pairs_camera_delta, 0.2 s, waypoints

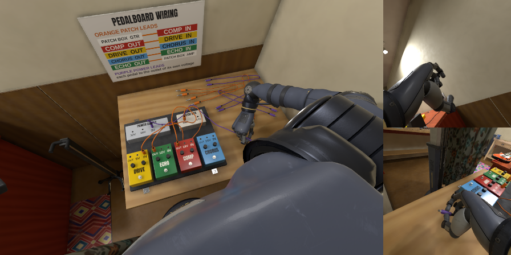R 252 58 755, 32 70 64, -67 64 -37, 0, tips 18 36 106, 21 56 108, 6 45 63, -10 42 56, -22 41 51. L -505 15 340, -50 -36 79, 29 78 55, 33, tips 16 -14 110, 15 -80 110, 6 -43 74, -10 -40 66, -21 -39 60. Base. Head -35 60. Camera 740, 0 -49 -87

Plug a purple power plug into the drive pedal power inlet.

R: position x=+0 y=+0 z=+0 rotation rx=-0.2 ry=+0.0 rz=+0.1 thumb thumb_x=+1 thumb_y=+9 thumb_z=-5 index index_x=+0 index_y=-9 index_z=-5 middle middle_x=+0 middle_y=+0 middle_z=+0 ring ring_x=+0 ring_y=+0 ring_z=+0 little little_x=+0 little_y=+0 little_z=+0 | L: position x=+0 y=+0 z=+0 grip=-1 thumb thumb_x=+0 thumb_y=+0 thumb_z=+0 index index_x=+0 index_y=+0 index_z=+0 middle middle_x=+0 middle_y=+0 middle_z=+0 ring ring_x=+0 ring_y=+0 ring_z=-1 little little_x=+0 little_y=+0 little_z=+0 | base forward=+0 left=+0 turn_left=+0.0
